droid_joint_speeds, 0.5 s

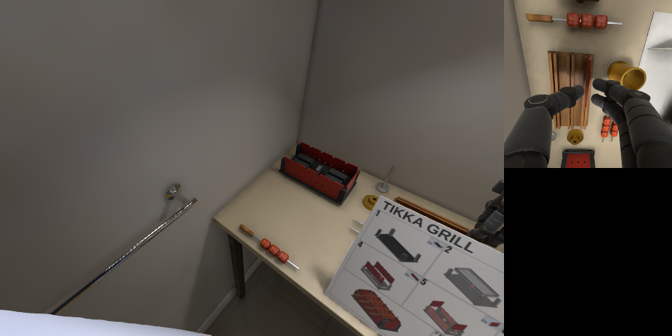R joints 119 46 -128 110 -69 16 -22, 710 -327 123, -6 1 -100, -99 16 6, 12, tips 0 -18 176, 15 17 178, -15 17 178. Torso joints 702. Base. Camera 128 35 662, 63 37 -69, 50 -87 -1

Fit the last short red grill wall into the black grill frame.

[-0.04, 0.00, 0.00, 0.00, 0.02, -0.04, 0.01, 0.92, 0.000, 0.000, 0.000, 0.000, 0.000, 0.000, 0.000, 0.000, 0.000, 0.000, 0.000, 0.000, 0.000]
